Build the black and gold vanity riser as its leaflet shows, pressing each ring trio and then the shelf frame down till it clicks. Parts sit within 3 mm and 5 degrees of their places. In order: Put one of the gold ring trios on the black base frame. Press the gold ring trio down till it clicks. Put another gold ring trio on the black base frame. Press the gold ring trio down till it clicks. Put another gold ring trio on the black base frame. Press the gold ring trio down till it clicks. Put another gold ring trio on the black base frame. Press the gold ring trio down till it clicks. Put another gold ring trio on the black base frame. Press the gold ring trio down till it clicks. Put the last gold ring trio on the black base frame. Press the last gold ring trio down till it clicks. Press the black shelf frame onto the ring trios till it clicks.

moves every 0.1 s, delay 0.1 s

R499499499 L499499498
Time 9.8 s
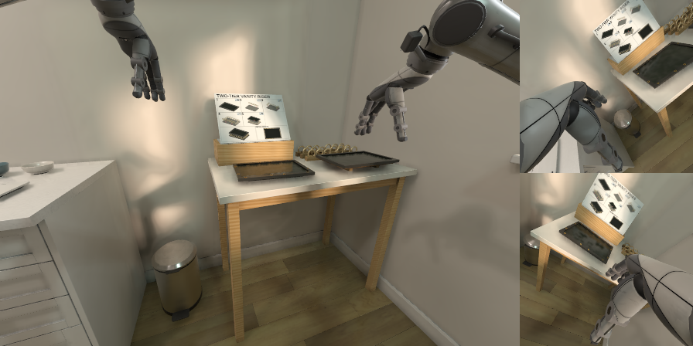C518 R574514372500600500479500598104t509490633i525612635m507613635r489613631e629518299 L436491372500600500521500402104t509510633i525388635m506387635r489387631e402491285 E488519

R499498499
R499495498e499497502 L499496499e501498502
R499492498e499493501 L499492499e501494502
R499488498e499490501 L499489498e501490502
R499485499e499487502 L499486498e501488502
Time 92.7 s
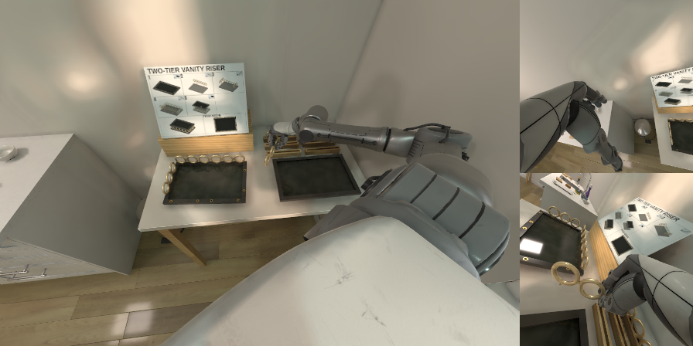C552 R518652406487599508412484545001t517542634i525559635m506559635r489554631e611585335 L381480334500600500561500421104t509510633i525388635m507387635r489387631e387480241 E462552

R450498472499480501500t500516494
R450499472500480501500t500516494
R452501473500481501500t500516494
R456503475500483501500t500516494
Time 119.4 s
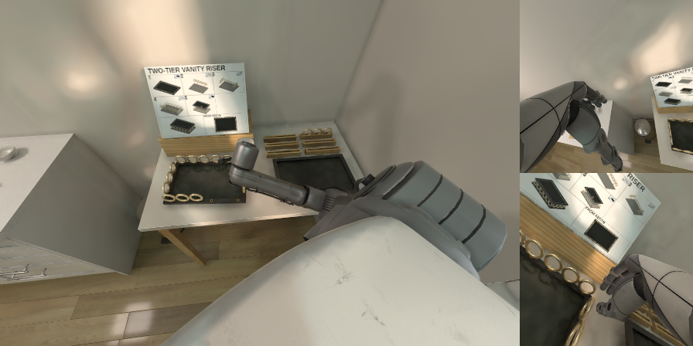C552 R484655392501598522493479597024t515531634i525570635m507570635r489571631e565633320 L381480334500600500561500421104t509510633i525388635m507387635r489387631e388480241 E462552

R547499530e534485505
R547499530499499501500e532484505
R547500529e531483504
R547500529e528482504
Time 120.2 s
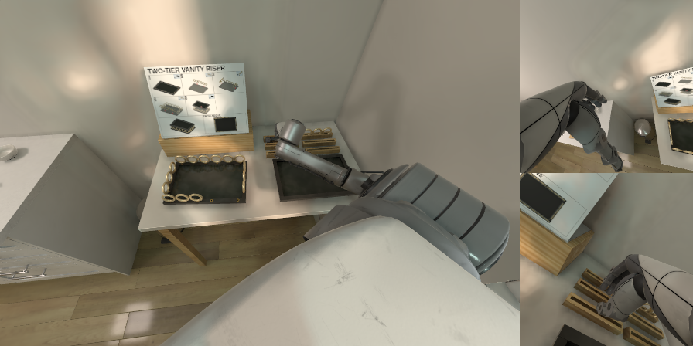C552 R526656420499598519492481598024t515531634i525570635m507570635r489571631e592619324 L381480334500600500561500421104t509510633i525388635m506387635r489387631e387480241 E462552

R547498529500499500500
R547498529500499500500e516479509
R547499528e513478511
R547499529500500500500
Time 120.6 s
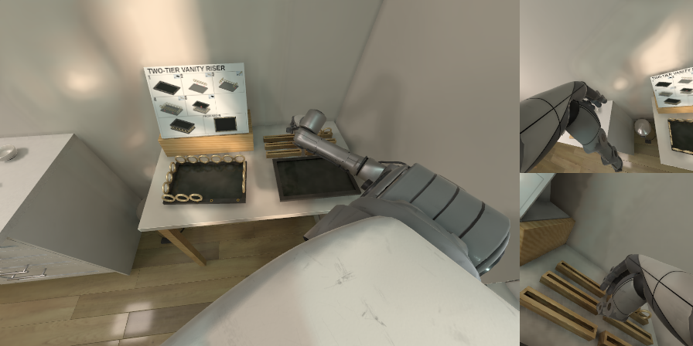C552 R545656432499599517491483598024t515531634i525570635m507570635r489571631e600610326 L381480334500600500561500421104t509510633i525388635m507387635r489387631e387480241 E462552

R547499529499500500500
R547499529
R546498529500500500500
R546499528500500500500
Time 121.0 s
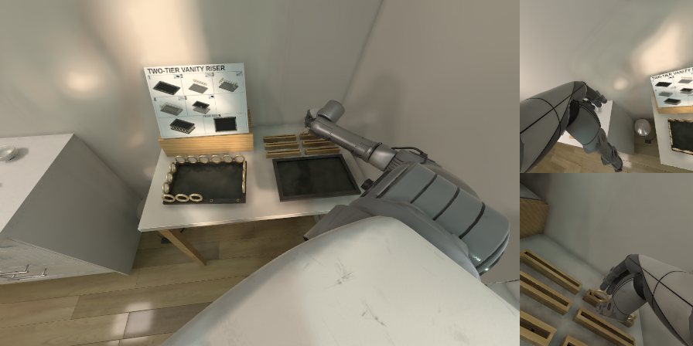C552 R565657445499599515491485598024t515531634i525570635m507570635r489571631e603601331 L381480334500600500561500421104t509510633i525388635m507387635r489387631e387480241 E462552

R545500527500500500500
R540505523
R531511518500500500500
R517516510
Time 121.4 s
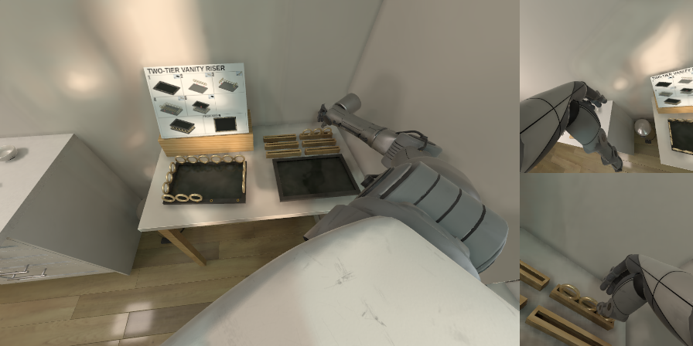C552 R584658457498599514491485598024t515531634i525570635m507570635r489571631e601594339 L381480334500600500561500421104t509510633i525388635m507387635r489387631e387480240 E462552

R506516503500500499500
R500511499
hold
hold
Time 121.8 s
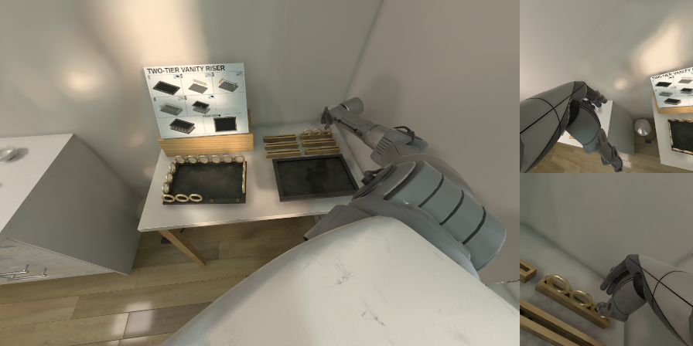C552 R589664460498599514490486599024t515531634i525570635m507570635r489571631e596594343 L381480334500600500561500421104t509510633i525388635m507387635r489387631e387480240 E462552

hold
hold
hold
R498498498
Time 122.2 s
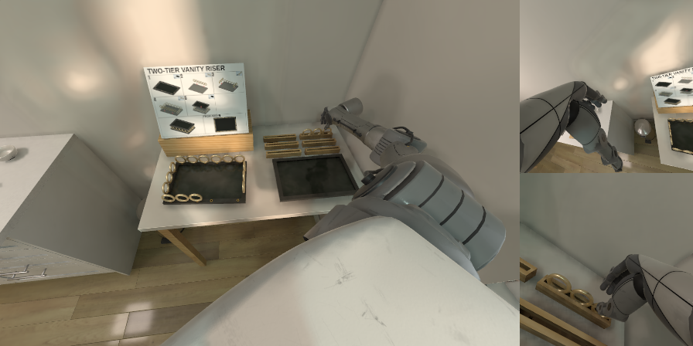C552 R589664461498599514490486599024t515531634i525570635m507570635r489571631e595595343 L381480334500600500561500421104t509510633i525388635m507387635r489387631e387480240 E462552

R497497497
R498498496
hold
hold
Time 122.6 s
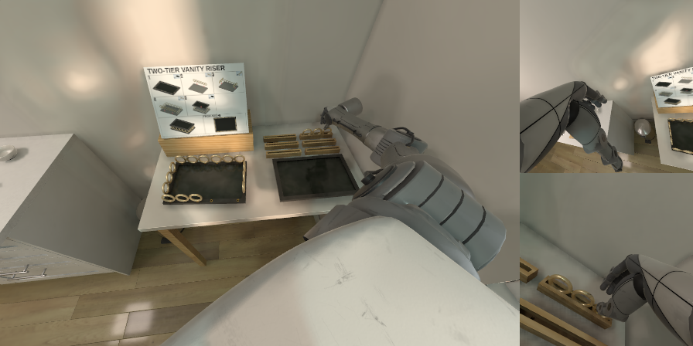C552 R588664460498599514490486599024t515531634i525570635m507570635r489571631e596595343 L381480334500600500561500421104t509510633i525388635m507387635r489387631e387480240 E462552

hold
R499506498
R500513498
R499518498500499500500
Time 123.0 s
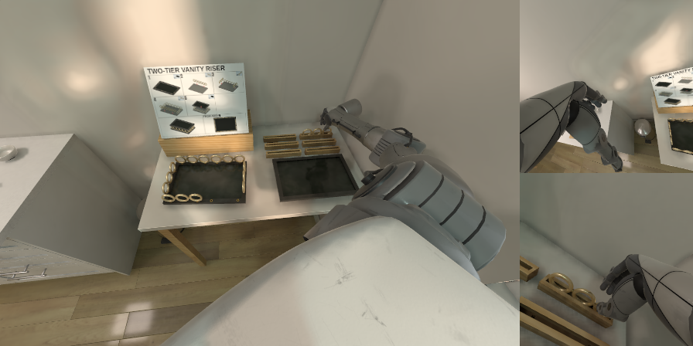C552 R588666460498599514490486599024t515531634i525570635m507570635r489571631e595595343 L381480334500600500561500421104t509510633i525388635m506387635r489387631e387480240 E462552

R499517499t500503500i500498500m500498500r500498500
R500515498t500504500m500499500r500497500
R499510498t501510498i500495499m499497499
R499504497t500502500i500499500m500499500
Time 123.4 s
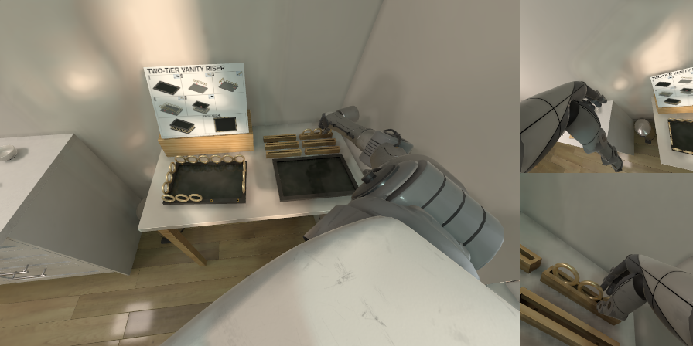C552 R588674460498599514489486598019t516534634i525568635m507569635r489569631e590598345 L381480334500600500561500421104t509510633i525388635m506387635r489387631e387480240 E462552

Rt500498500m500499500
R500498497
Rt500500501i500499500m500499500r500498500
Rt501504500i500495500m500495500r500495500
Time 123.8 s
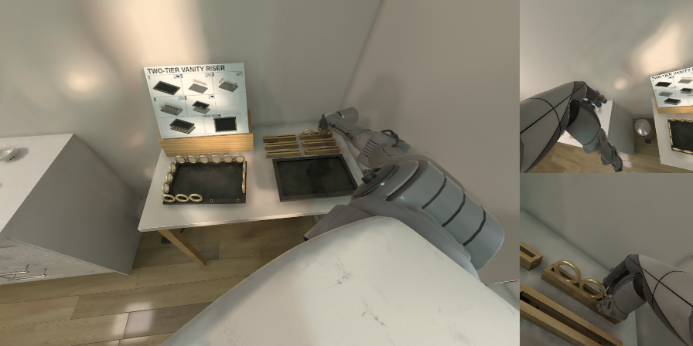C552 R588675460498599514489486598018t516534634i525568635m507568635r489568631e589599345 L381480334500600500561500421104t509510633i525388635m507387635r489387631e387480240 E462552

Rr500495500
Rt501505500i500495500m500495500r500495500
Rt501504500i500495500m500495500r500495500
Rt501504500i500495500m500495500r500495500
